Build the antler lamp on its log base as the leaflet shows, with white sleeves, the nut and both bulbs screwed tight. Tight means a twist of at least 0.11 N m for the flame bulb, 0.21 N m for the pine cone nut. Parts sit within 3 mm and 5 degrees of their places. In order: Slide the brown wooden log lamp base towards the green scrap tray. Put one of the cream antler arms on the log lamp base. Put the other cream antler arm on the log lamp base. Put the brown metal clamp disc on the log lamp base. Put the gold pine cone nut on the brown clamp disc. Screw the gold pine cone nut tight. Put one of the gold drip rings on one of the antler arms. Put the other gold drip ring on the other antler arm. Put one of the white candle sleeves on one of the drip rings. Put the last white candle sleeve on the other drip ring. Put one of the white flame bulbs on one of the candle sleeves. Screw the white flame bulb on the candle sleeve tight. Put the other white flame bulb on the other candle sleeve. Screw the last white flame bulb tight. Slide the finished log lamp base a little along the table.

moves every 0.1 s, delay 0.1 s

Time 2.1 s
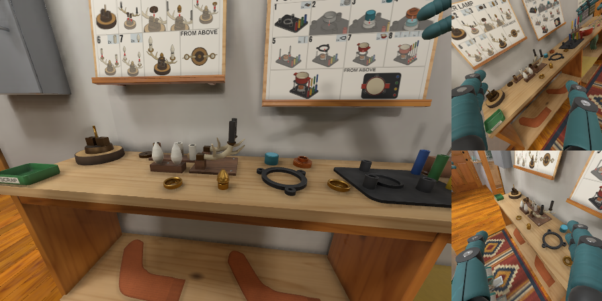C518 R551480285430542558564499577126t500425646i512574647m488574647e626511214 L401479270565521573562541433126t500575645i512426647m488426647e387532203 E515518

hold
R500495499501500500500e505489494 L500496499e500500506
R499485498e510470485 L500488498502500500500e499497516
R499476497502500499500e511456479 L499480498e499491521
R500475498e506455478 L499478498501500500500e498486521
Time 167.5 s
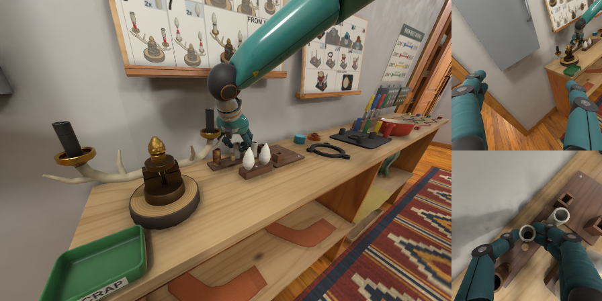C525 R512551364516582555596500472020t500481646i512518647m488519647e562459316 L399480184495520598591541497126t500575645i512426647m488426647e427537136 E471525

Rt500510496i500494498
hold
hold
R500498500i500493498
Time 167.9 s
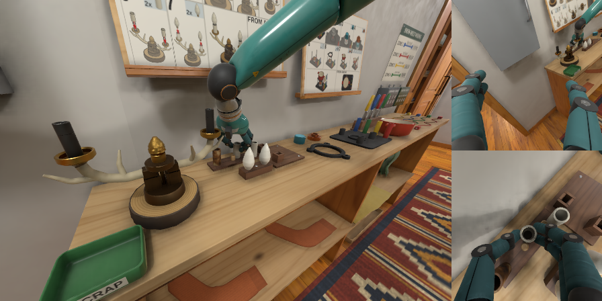C525 R512551364516582555596500472018t500483645i512518646m488519647e562459316 L399480184495520598591541497126t500575645i512426647m488426647e427537136 E471525

R500494500
R500488500
R500484499
R502480495501498500500
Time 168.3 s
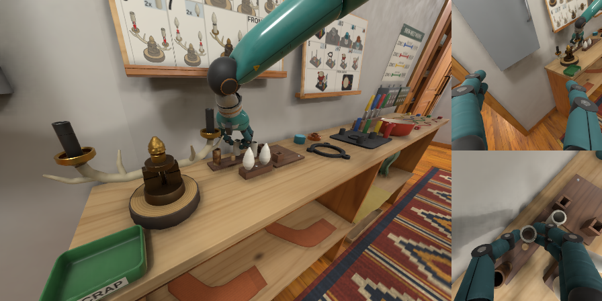C525 R512547364516582555596500472018t500483645i512518646m488518647e563458316 L399480184495520598591541497126t500575645i512426647m488426647e427537136 E471525

R505479489502496500500
R507480479503493500500
R506482470503490499500
R497475468503489499500e511480494
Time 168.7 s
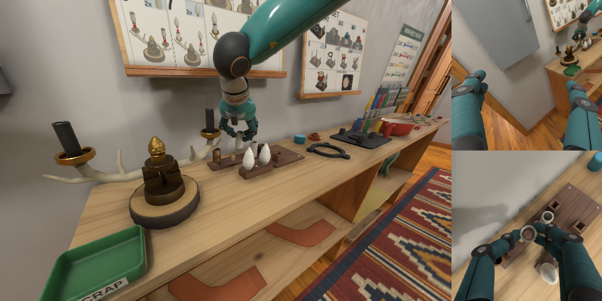C525 R514538357512580559598501480018t500483645i512518646m488518647e569452315 L399480184495520598591541497126t500575645i512426647m488426647e427537136 E471525

R487467471503490499500e503476493
R475460476503491499500e493476493
R466457480503491499500e486477493
R460460481503491500500e479479493
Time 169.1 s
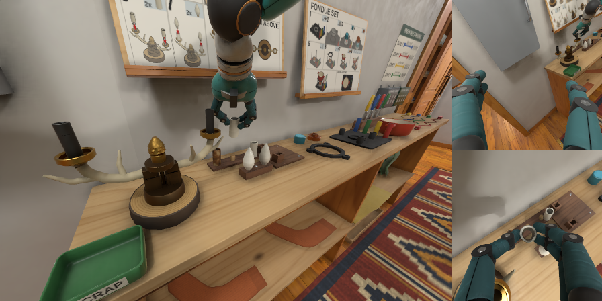C525 R506524346503577564600500495018t500483645i512518646m488518647e571443312 L399480184495520598591541497126t500575645i512426647m488426647e427538136 E471525

R457464480502492500500e474481493
R456471476502493500500e469486494
R455477472503492500500e465488493
R455484468503493500500e461491491
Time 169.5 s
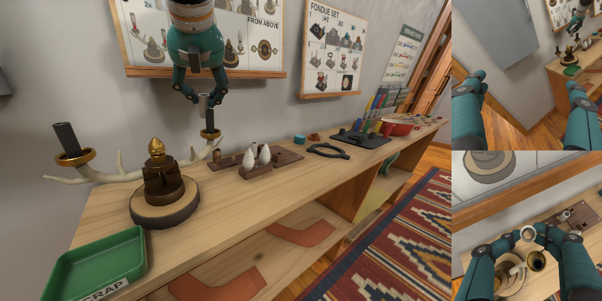C525 R488509336495574567600500507018t500483645i512518646m488518647e559435309 L399480184495520598591541496126t500575645i512426647m488426647e427538136 E471525

R455488465503493501500e458493489
R456492464503493501500e458495487
R455495463502493500500e456499485
R455493463502494501500e457499481
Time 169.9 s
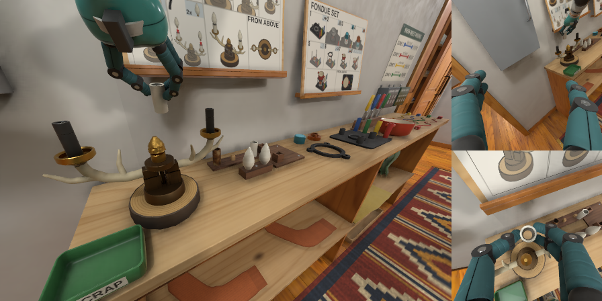C525 R468504321488571569598500517018t500483645i512518646m488518647e542431305 L399480184495520598591541497126t500575645i512426647m488426647e427537136 E471525

R457496464502494501500
R462497467502495501500
R469497473502496501500
R478498481502496501500
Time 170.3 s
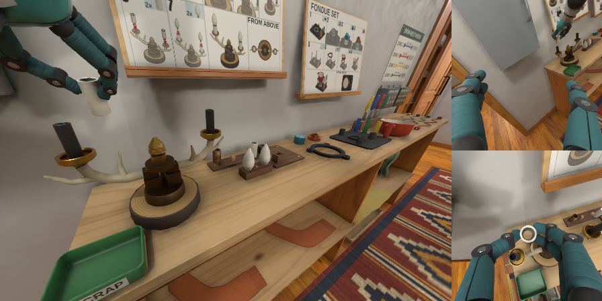C525 R450503307482569570597500525018t500483645i512518646m488518647e524432297 L399481184495520598591541497126t500575645i512426647m488426647e427538136 E471525

R486499489
R494499495
hold
R500500500
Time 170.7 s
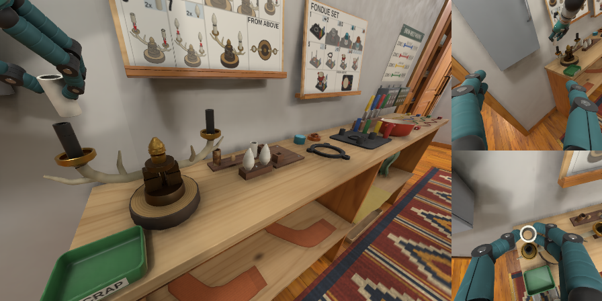C525 R445502303479568570596501528018t500483645i512518646m488518647e518433293 L399481184495520598591541497126t500575645i512426647m488426647e427538136 E471525

hold
R500500499
R501500496499500499500
R502500492498500498500
R503501487498500497500
R504502485498500497500
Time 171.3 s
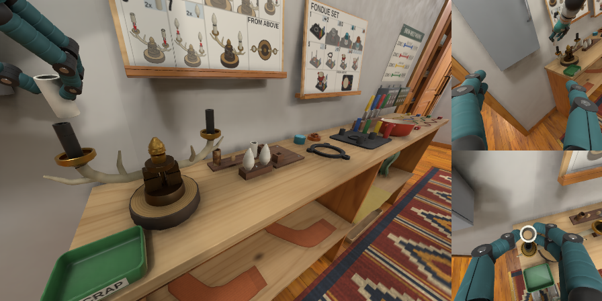C525 R445502300481570569596499528018t500483645i512518646m488518647e517432292 L399481184495520598591541497126t500575645i512426647m488426647e427538136 E471525

R503503488498501497500t500508497m500492497
R501503493
R500502497
hold
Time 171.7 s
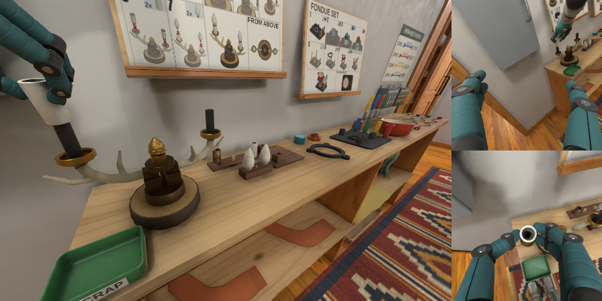C525 R446503296484572568596497527018t500483645i512518646m488518647e516433291 L399481184495520598591541497126t500575645i512426647m488426647e427538136 E471525

hold
R500501500
R500503500
R500504500
R501504500
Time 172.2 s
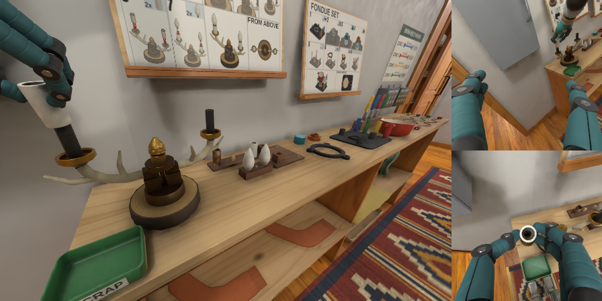C525 R446504296484572568596497527018t500483645i512518646m488518646e516433291 L399481184495520598591541497126t500575645i512426647m488426647e427538136 E471525

R500500500
hold
hold
hold
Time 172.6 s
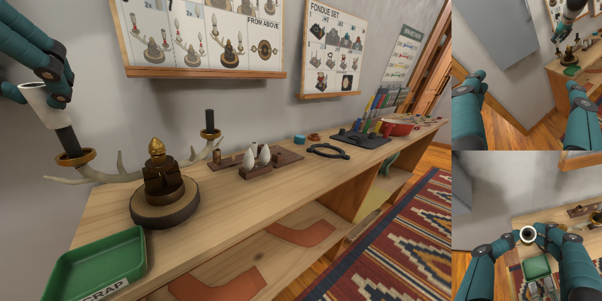C525 R446504296484572568596497527018t500483645i512518646m488518646e515433291 L399481184495520598591541497126t500575645i512426647m488426647e427538136 E471525

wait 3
R501500501499500501500
hold
R500500502
R499501503
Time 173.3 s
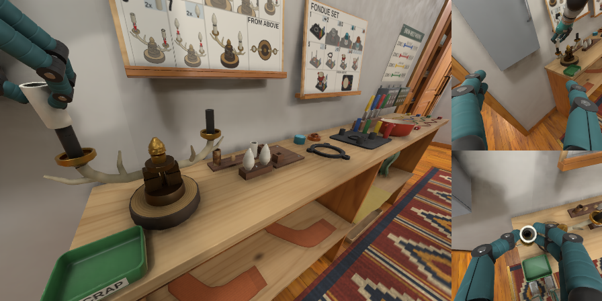C525 R447504296483572567596498527018t500483645i512518646m488518646e516433291 L399481184495520598591541497126t500575645i512426647m488426647e427538136 E471525

R499501504498500499500
R499502505495499499500
R499502504492499498500
R499502504490500497500
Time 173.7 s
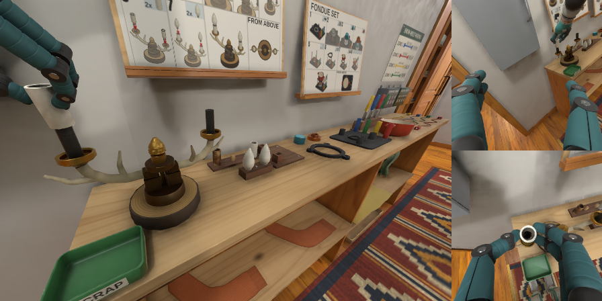C525 R446505297483574565596498527018t500483645i512518646m488518646e517434293 L399481184495520598591541497126t500575645i512426647m488426647e427538136 E471525

R499503504490500497500
R499504503491500497500
R499503501494500498500
hold
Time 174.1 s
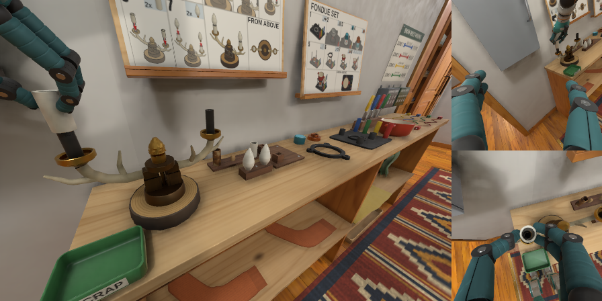C525 R446506298487583553596498528018t500483645i512518646m488518646e520436296 L399481184495520598591541497126t500575645i512426647m488426647e427538136 E471525

R500500500
hold
hold
R500504500
R500508500
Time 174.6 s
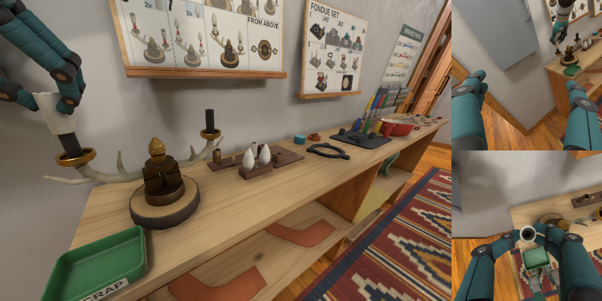C525 R446507299487585552596498528018t500483645i512518646m488518646e520437296 L399481184495520598591541497126t500575645i512426647m488426647e427538136 E471525

R500513500
R501518500
R501520500
R500517500
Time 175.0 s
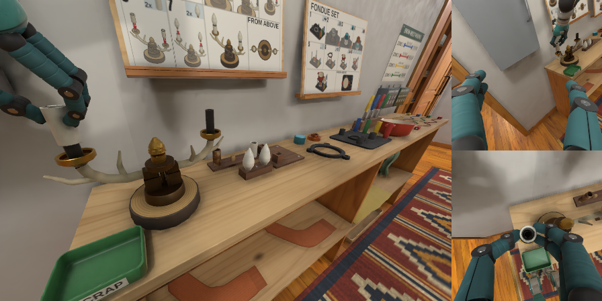C525 R446512299487585552596498528018t500483645i512518646m488518646e519440297 L399481184495520598591541497126t500575645i512426647m488426647e427538136 E471525

R500512500
R500507500
R500504500
hold
